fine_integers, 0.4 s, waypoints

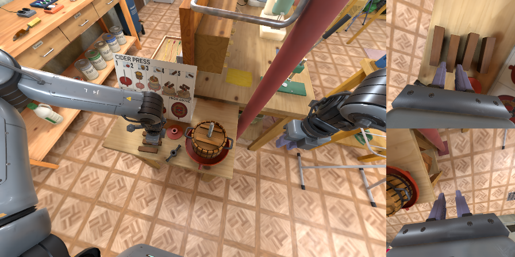R 458 -268 204, 0 0 -100, -1 -100 0, 26. L 413 251 54, -3 19 -98, 99 14 0, 25. Base. Camera 222 15 645, 45 11 -89, 24 -97 0
45811,-26822,20421,-31401,86,40,2623,41335,25077,5442,-19593,-22549,-1960,2506,0,0,0

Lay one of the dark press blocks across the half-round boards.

45807,-26825,20423,-31400,87,40,2623,41270,25146,2332,-19595,-22545,-1961,3216,2,8,2
